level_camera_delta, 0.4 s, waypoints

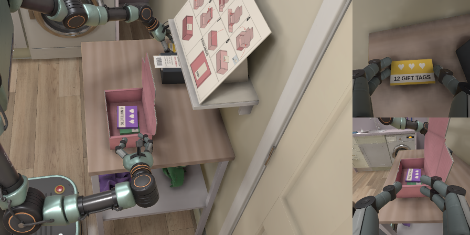R -38 1006 742, -20 31 93, 98 0 21, 33, tips 0 -26 146, 12 24 147, -12 24 147. L 106 1148 1389, 65 76 4, -4 9 -100, 77, tips 0 49 145, 12 -43 146, -12 -46 147. Base. Camera 1967, 8 76 64, 99 -10 0

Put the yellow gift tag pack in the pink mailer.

R500500501500500500499t500500500i500500500m500500500 L499504502501500501482t500494501i500506500m500507500 B499501500
